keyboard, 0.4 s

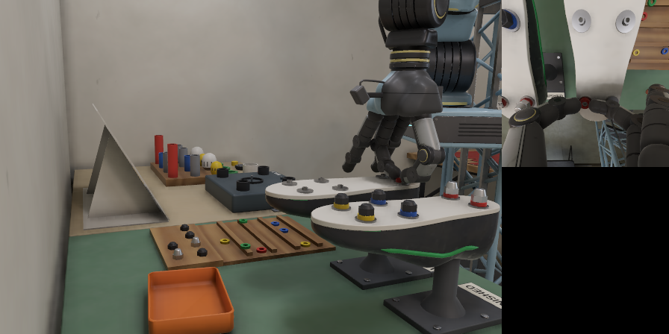R 250 143 694, 0 100 1, -32 0 95, 11, tips 0 -19 158, 30 113 167, 0 16 160, -30 110 169. Camera 316, 0 18 98, 100 -1 0

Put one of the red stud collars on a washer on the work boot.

> f1 x3 thumb 0 -2 1 middle 0 2 2 ring 0 -3 3
